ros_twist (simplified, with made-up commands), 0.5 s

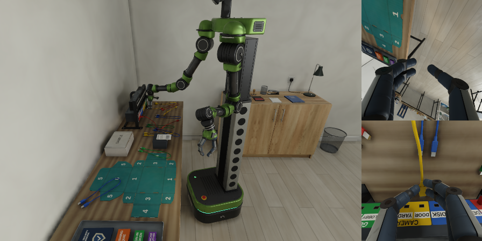R 516 -586 876, 11 0 -99, 18 98 2, 7, tips 0 -12 145, 12 11 147, -12 14 147. L 282 427 991, 33 34 -88, -94 6 -33, 22, tips 0 20 146, 12 -19 147, -12 -19 147. Base. Camera 637 1315 1706, -20 -86 -46, -97 23 -1

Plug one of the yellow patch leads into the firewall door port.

right_twist: {linear: {x: 0.002, y: 0.000, z: -0.003}, angular: {x: 0.00, y: 0.00, z: -0.01}}
right_gripper: {position: 0.000}
right_thumb: {thumb_x: 0.000, thumb_y: 0.000, thumb_z: 0.000}
right_index: {index_x: 0.000, index_y: 0.000, index_z: 0.000}
right_middle: {middle_x: 0.000, middle_y: 0.000, middle_z: 0.000}
left_twist: {linear: {x: 0.000, y: 0.000, z: 0.000}, angular: {x: 0.00, y: 0.00, z: 0.00}}
left_gripper: {position: 0.022}
left_thumb: {thumb_x: 0.000, thumb_y: 0.000, thumb_z: 0.000}
left_index: {index_x: 0.000, index_y: 0.000, index_z: 0.000}
left_middle: {middle_x: 0.000, middle_y: 0.000, middle_z: 0.000}
cmd_vel: {linear: {x: 0.000, y: 0.000}, angular: {z: 0.000}}
